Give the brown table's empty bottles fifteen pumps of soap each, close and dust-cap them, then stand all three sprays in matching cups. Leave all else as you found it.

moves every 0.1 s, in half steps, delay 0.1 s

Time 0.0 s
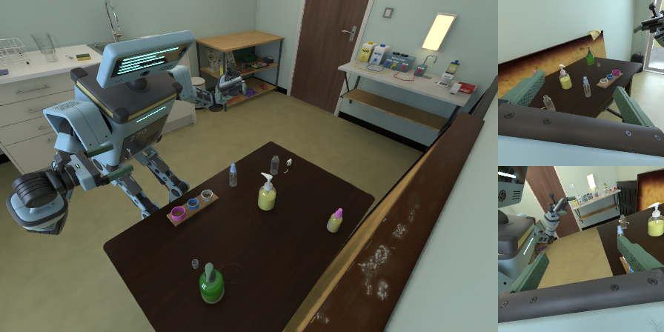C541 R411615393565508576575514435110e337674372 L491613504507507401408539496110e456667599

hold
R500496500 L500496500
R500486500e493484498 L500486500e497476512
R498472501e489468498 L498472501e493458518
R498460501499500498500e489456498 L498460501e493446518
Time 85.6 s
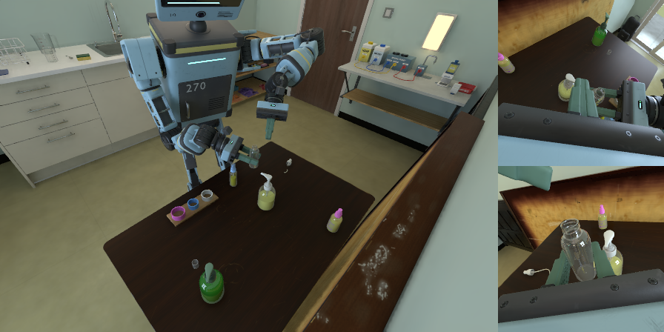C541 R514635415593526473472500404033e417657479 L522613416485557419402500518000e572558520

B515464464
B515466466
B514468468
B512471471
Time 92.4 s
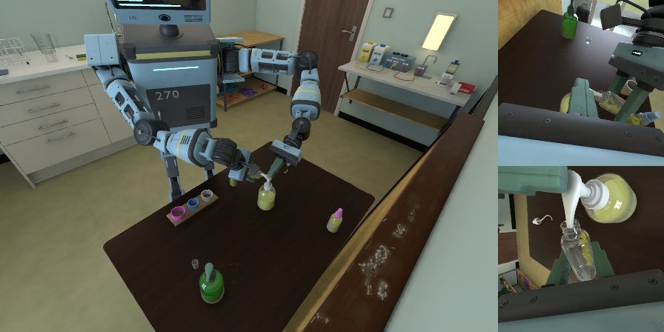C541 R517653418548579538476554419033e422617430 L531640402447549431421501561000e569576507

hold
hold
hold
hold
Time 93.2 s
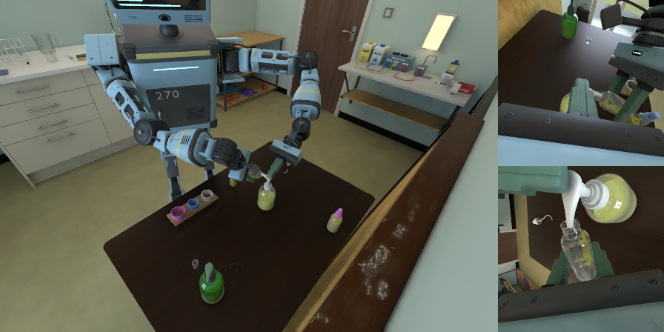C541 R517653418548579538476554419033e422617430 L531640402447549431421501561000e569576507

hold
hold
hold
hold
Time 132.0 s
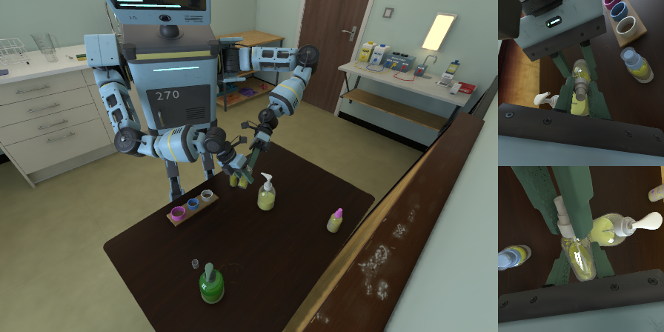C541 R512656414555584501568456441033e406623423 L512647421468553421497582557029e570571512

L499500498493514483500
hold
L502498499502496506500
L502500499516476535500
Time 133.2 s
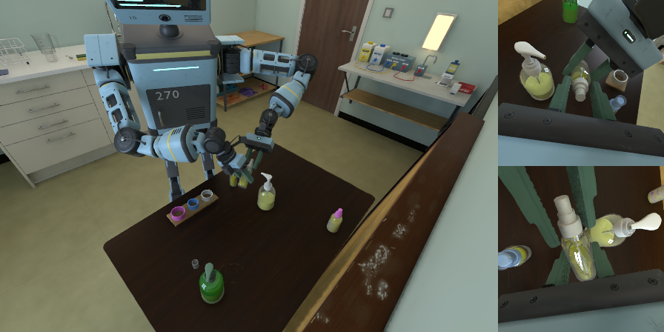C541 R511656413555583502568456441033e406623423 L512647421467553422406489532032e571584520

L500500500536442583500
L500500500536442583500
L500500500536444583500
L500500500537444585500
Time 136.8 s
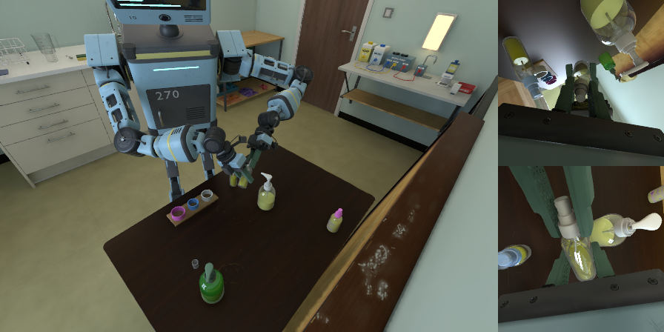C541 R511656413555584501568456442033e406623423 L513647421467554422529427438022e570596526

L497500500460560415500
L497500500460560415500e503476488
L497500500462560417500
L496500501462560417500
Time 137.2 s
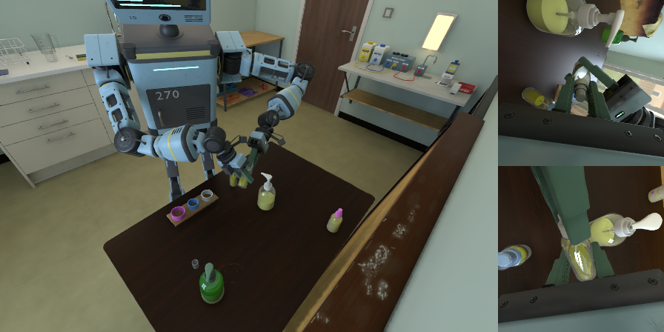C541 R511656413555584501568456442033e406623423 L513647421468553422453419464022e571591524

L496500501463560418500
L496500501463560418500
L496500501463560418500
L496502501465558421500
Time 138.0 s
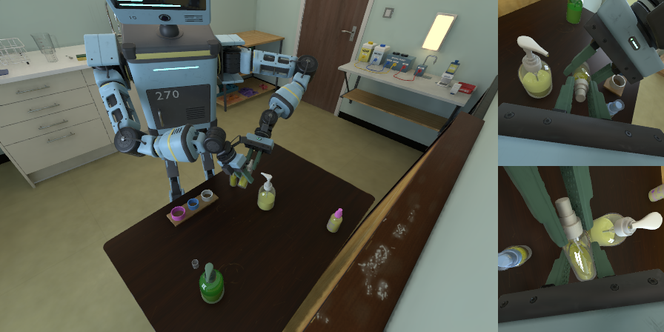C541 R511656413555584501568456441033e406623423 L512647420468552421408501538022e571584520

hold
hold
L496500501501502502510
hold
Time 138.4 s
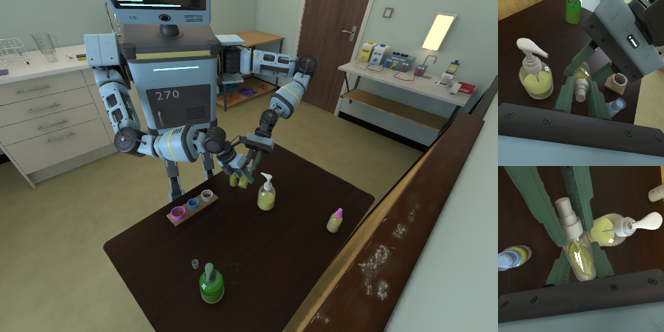C541 R511656413555584501568456441033e406623423 L512647420468552421408501538026e571584520

hold
L502500499
L502500499504494512500
L500500500516474543500
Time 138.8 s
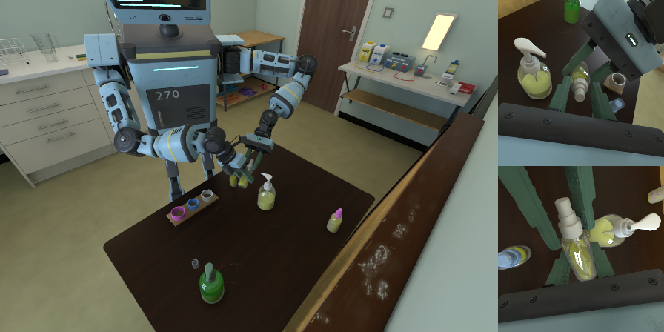C541 R512656413555583502568456442033e406623423 L512647420466552422407497538032e571584520

L500500500528456569500
L503500500532448578500
L503500500534448577500
L500500500533448580500
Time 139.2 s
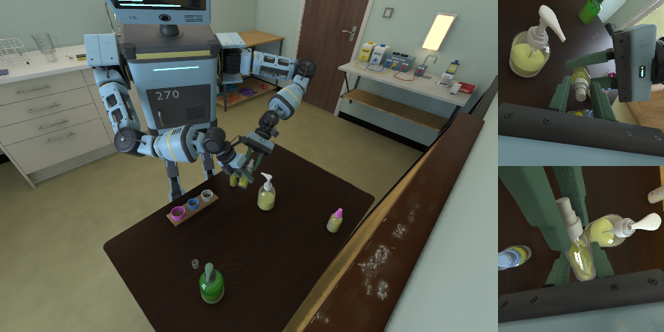C541 R511656413555583502568456441033e406623423 L512647421466552421418443497032e571589523

L499498498532448578500
L500500500531448576500
L500500500532450578500
L500500500533450580500
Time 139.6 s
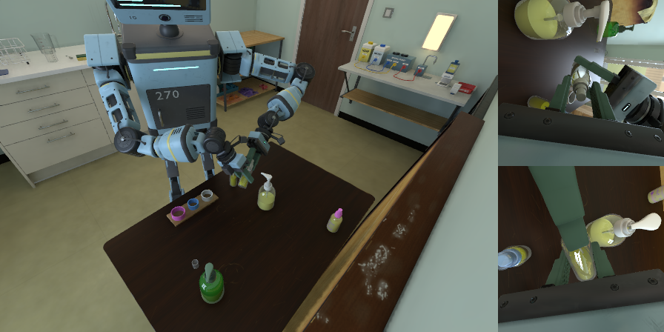C541 R511656413555583502568456441033e406623423 L512647420467551420472414457032e570595526

L502498499532448578500
L500500500534448577500
L498500501532448578500e496514505
L500500500531450576500
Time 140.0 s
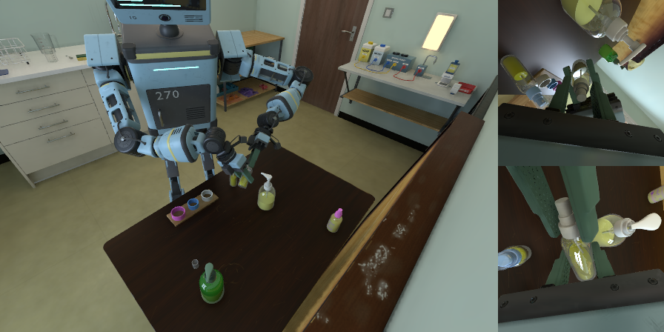C541 R511656413555583502568456441033e406623423 L512647420468551420541432440032e569599527

L500500500532448578500
L500502500532448578500
L500500500528458566500
L500500500516478535500
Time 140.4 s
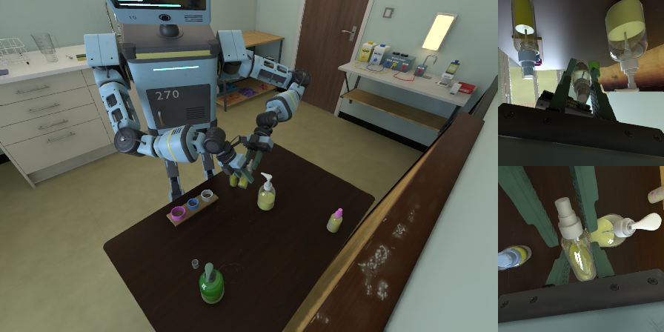C541 R511656413555583502568456441033e406623423 L512647420469552420587481454032e568602529

hold
hold
L500500500499500498483
hold
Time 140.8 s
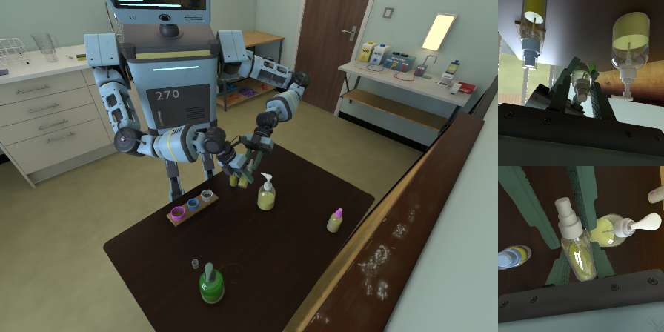C541 R511656413555583502568456441033e406623423 L512647420469552420589486456028e568603529

hold
hold
hold
L500500500500500500492
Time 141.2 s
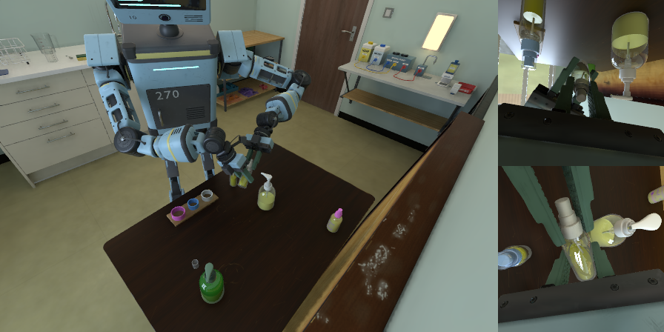C541 R511656414555583502568456442033e406623423 L512647420469552420589486457023e568603529

hold
hold
L500500500495510486500
L500500500489520471500
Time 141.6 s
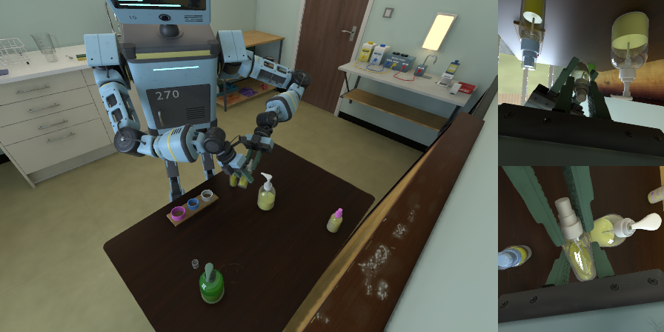C541 R511656413555583502568456442033e406623423 L512647420469552420587482455023e568603529

L498500501486524463500
L498500501486524463500
L498500501486524463500
L500500500486524463500
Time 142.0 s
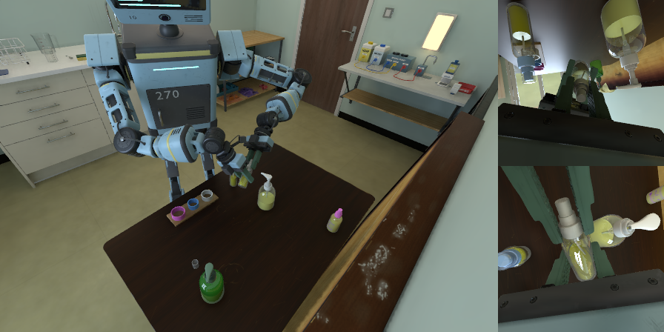C541 R512656413556583501568455442033e405624423 L512647420469552420570456444023e569601528

L500500500489518471500
L500500500493512480500
R500500500500500500500 L500500500502498506500
hold
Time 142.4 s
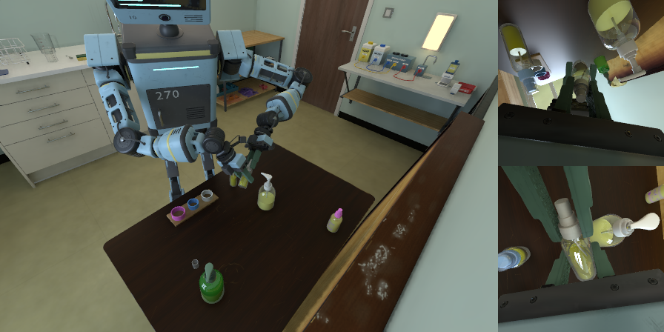C541 R511656413556583501567455441034e405624423 L512647420469552421561447441023e569600528

hold
L500500500501498502500
hold
hold
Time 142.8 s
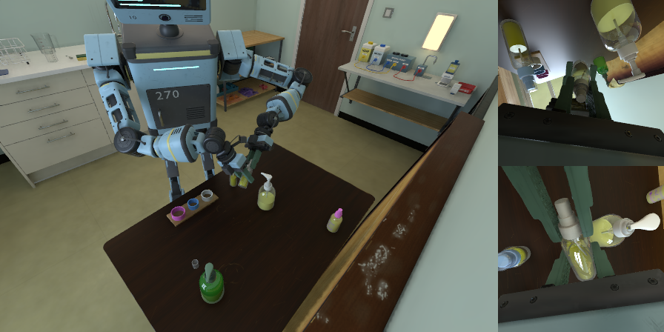C541 R512656413556583501568455442033e406623423 L512647420469552421563449442023e569600528

hold
hold
hold
hold
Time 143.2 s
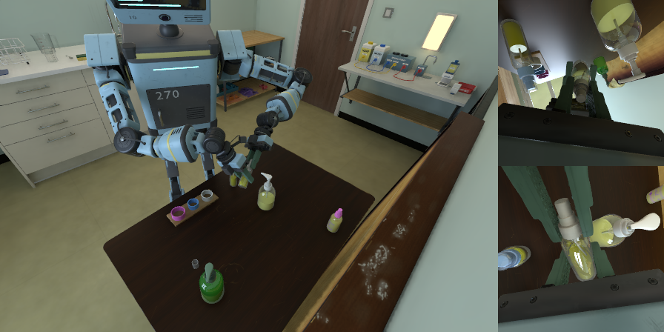C541 R512656413556583501568455442033e406623423 L512647420469552421563449442023e569600528

hold
L500500500500500500500
L500500500495508489500
L500500500492514479518
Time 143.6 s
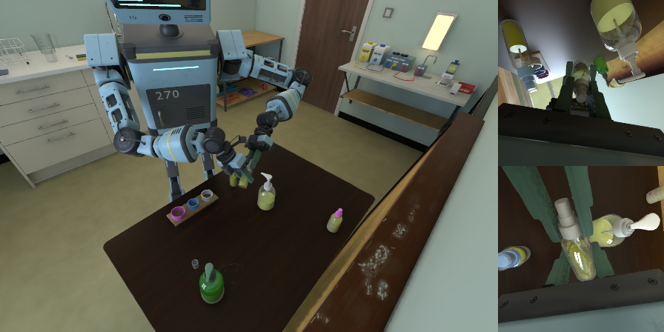C541 R512656413557582500567454441033e405624423 L513647420469552420560446441023e569600528

R498500501 L500500500491512481500
L500500500496506491500
hold
L501500502
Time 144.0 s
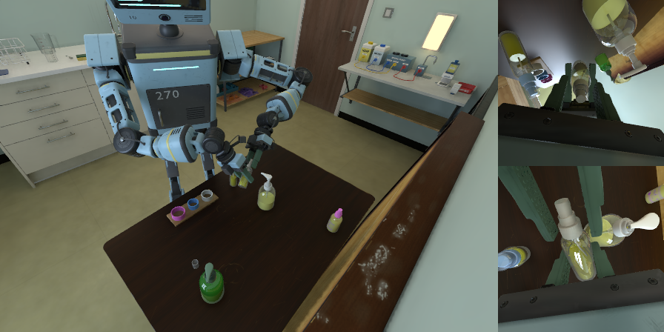C541 R512656413557582501567454441033e405624423 L513647420469552421552439440041e569599527

L503496508
L505488516
R500498500 L511480529
R496494498 L517472537499500498500
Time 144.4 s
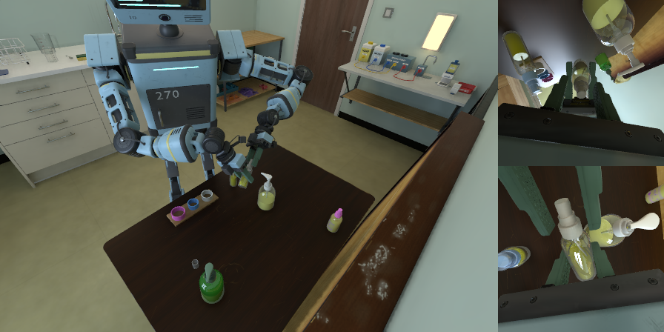C541 R512656413557582501567454441033e405624423 L514645424469552421552439440041e570596531

R489482491503506498500 L520466527498504494500
R478466484506514495500 L520462510495508486500
R464444471510522493500 L520462480491510477500
R455424461513528491500 L517464453490514470500
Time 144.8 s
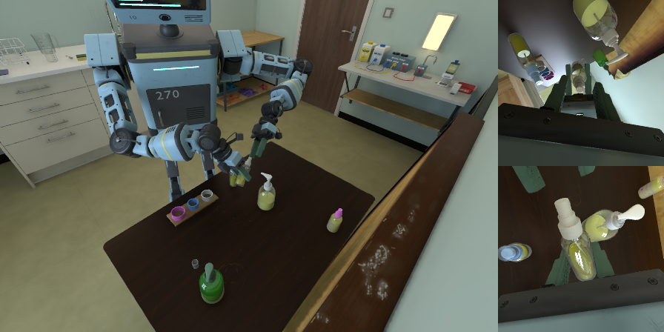C541 R507648410559581498559455433033e401623420 L518637426471552420543432440041e570591536

R444412454516532488500 L515466432489516464500
R440406452519536489500 L515468422487518462500
R440402452518536487500e461488481 L516466419486518461500
R440400452518536487500e467488482 L517464421486518461500
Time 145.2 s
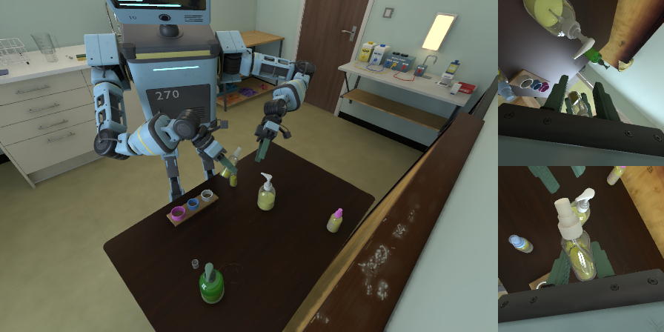C541 R494628400565575492536461415033e391621415 L522629410475553419514419443041e570591523

R440402452519536486500 L515466422486518461500e494482430
R440404452519534486500 L515468422489516461500e492480431
R442406451518532484500 L511466420489516461500
R443420452518530484500 L500476421490516463500
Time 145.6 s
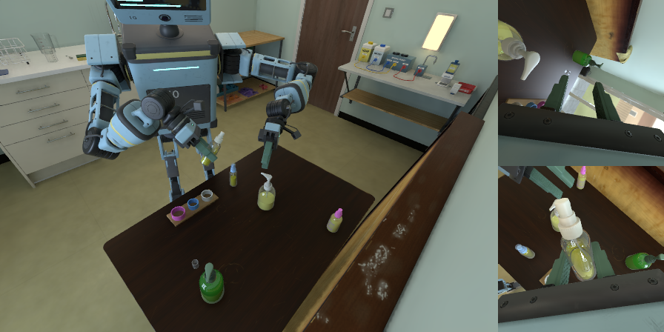C541 R481607389570570485508471405033e384617410 L525622393479552417482415451041e569587508

R447436454517528485500 L480484418489516464500
R451454456515524487500 L460498418491514467500
R455474456513520488500 L439510416493512470500
R459488458513518491500 L426516415494510472500
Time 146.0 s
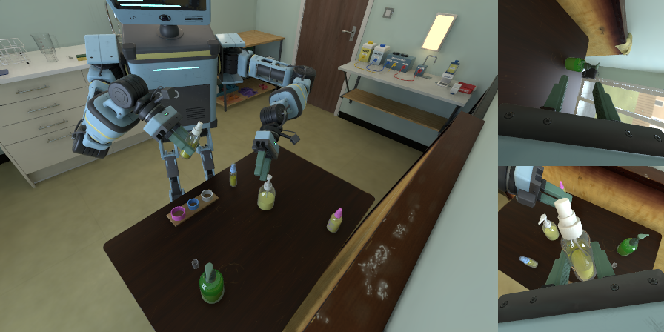C541 R470596379574564480488483402033e378615408 L517621374483552416456420460041e561587489

R459494458513518491500 L418522414494510472500
R461494459510516490500 L416522415493512473500
R461498459512516489500e479514508 L416526415494512472500
R463498463513518488500 L420530420494512472500
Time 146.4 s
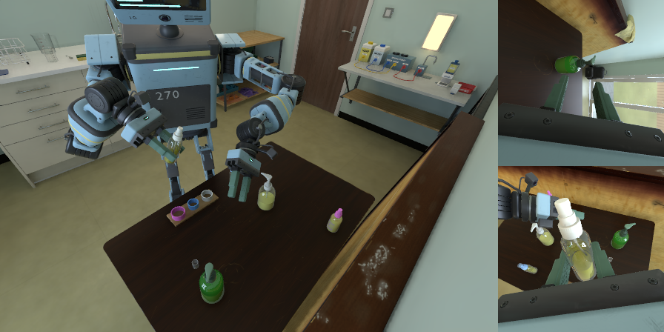C541 R461595370576561476475494403033e373616409 L499626355486552415436430468041e545589468

R469502468519524481500 L424544436494514468500
R478510474524528478500 L435564458495514462500
R491514484530534470500 L444584481494516458500
R498516494537538466500 L454600499493520453500
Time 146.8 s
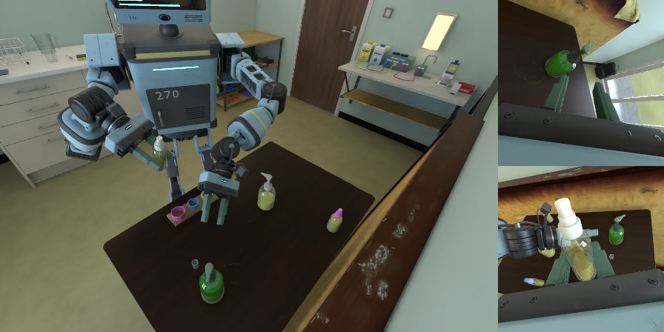C541 R456596364580552470456517412033e370623413 L484639345491551415416450479041e529594456

R503522498540540463500 L460612509494522450500
R504522499541540461500e525562548 L461612514495520449500
R503520498539534462500 L465602516497518455500
R502516499532528466500 L471586514497516462500
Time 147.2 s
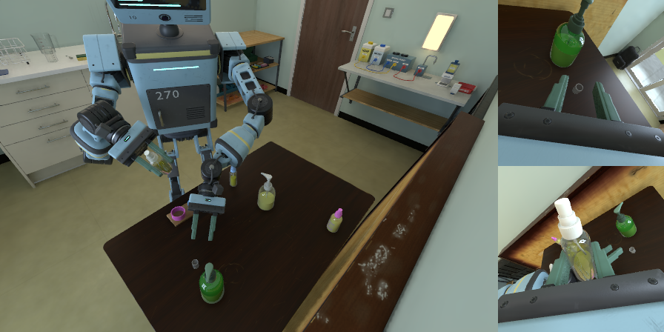C541 R457601364583540461445555438033e375636422 L476662348497551414401484494041e518605454

R503512500522520476500 L480562510497512472500
R503508500514512485500 L486538505497506482500
R500502500507506492500 L494518502499502491500
R500502500
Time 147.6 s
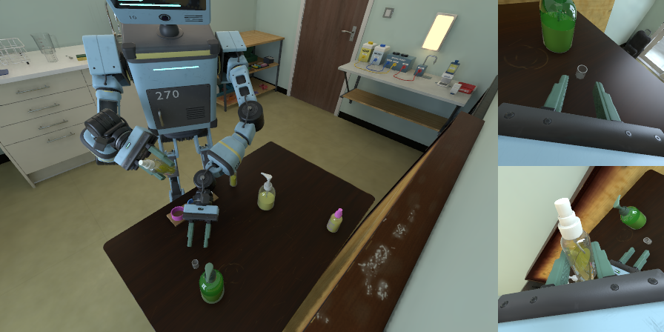C541 R457603364584534457447569452033e377640427 L472672349499549413400499501041e512610454

hold
hold
hold
hold
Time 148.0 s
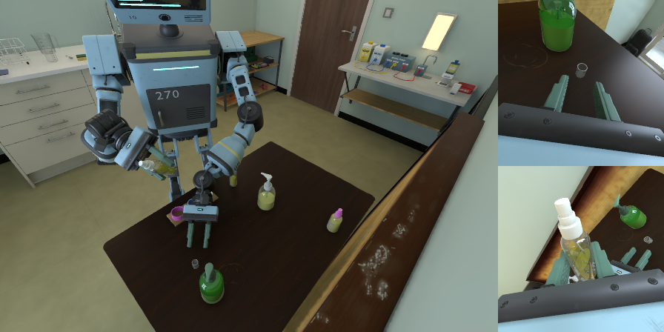C541 R457603364583534457447569452033e377640427 L472672349499550413400499501041e512610454

R501500502 L503498500
hold
L501500502
hold
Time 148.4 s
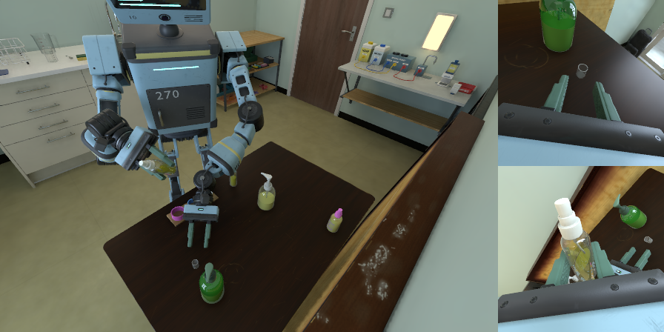C541 R457603364583534457447569452033e377640428 L473672349499550413400499501041e512610454

hold
hold
hold
hold
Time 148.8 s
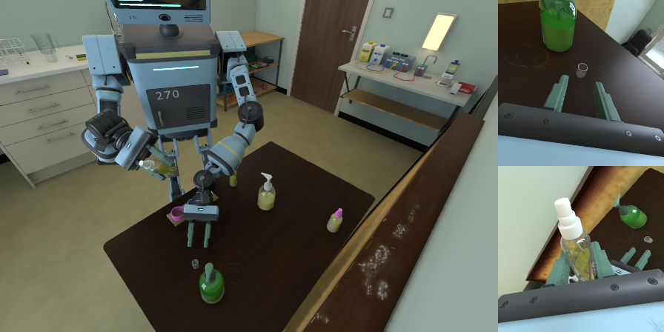C541 R457603364583534457447569452033e377640428 L473672349499550413400499500041e512610454

hold
hold
hold
hold
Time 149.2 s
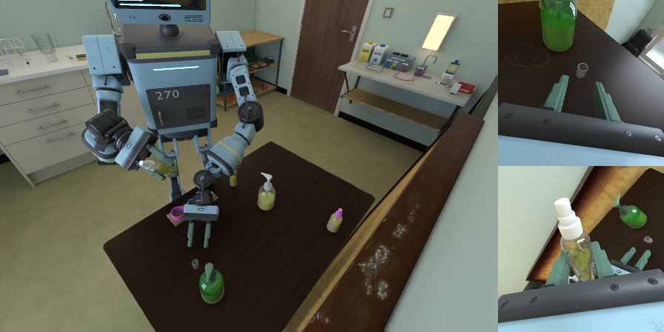C541 R457603364583534457447569452033e377640428 L473672349499550413400499500041e512610454

hold
hold
hold
hold
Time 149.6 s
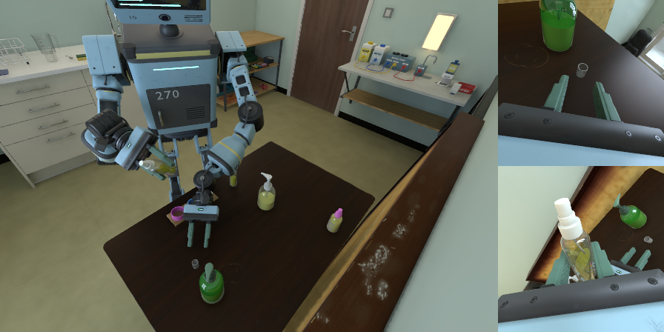C541 R457603364583534457447569452033e377640428 L473672349499550413400499500041e512610454

hold
Le504518509
Le505532516
Le503536518
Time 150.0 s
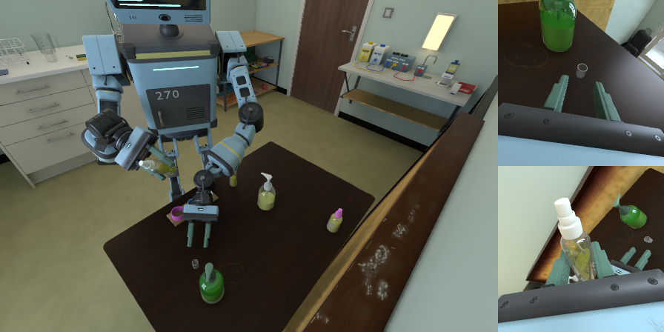C541 R457603364583534457447569452033e377640427 L473672349499550413400499500041e513613456

L499496498e499534518
Le496536518
Le494534519
L502500499e491536519
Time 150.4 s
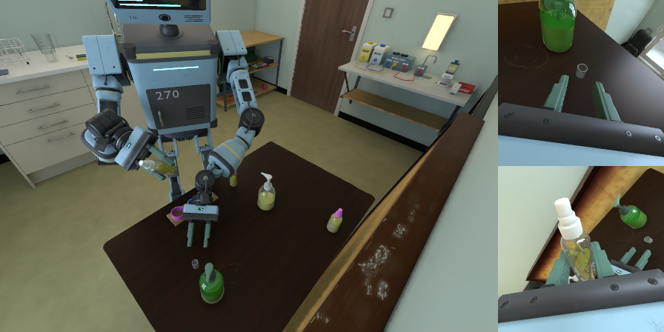C541 R457603364583534457447569452033e377640427 L473672349499550413400499500041e512621459

Le489534518
Le486532518
L499502496
L501506487e479506498
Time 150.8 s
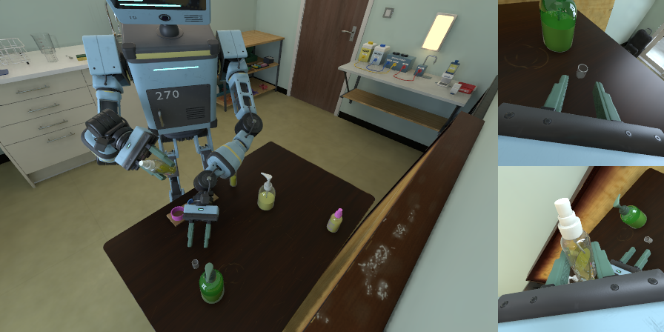C541 R457603364583534457447569452033e377640427 L473672349499550413400499500041e509627462

L499512471
L498520460502502499500
L497520458
L497520462499500498500
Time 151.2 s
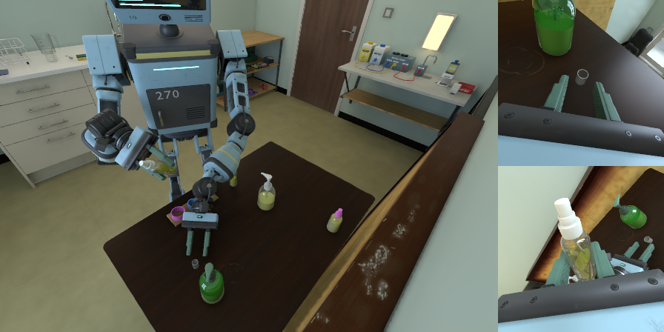C541 R457603364583534457447569452033e377640428 L473676341499551414400500501041e498623458

L498518474
L501512484
L502506493
hold
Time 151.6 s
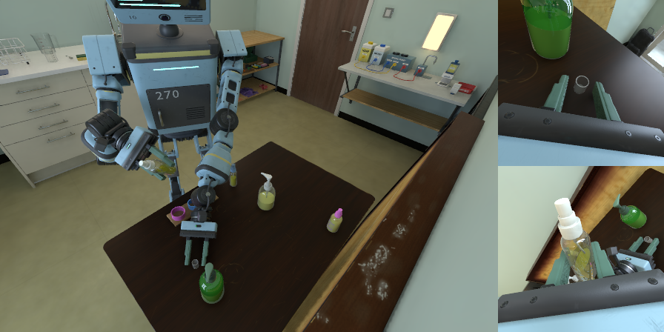C541 R457603364583534457447569452033e377640428 L472678337499550413400500501041e482617454

hold
L503500500500500500475
hold
hold
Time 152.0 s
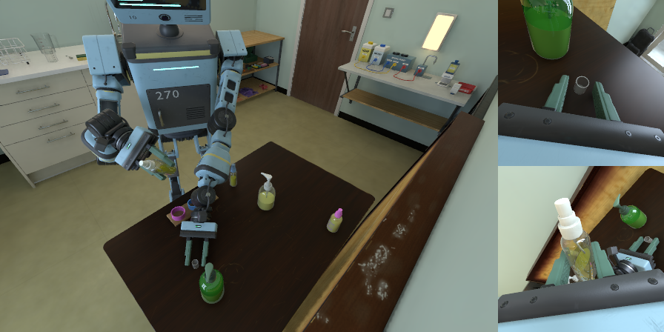C541 R457603364583534457447569452033e377640428 L473678337499550413400500501025e483618454

hold
hold
hold
hold
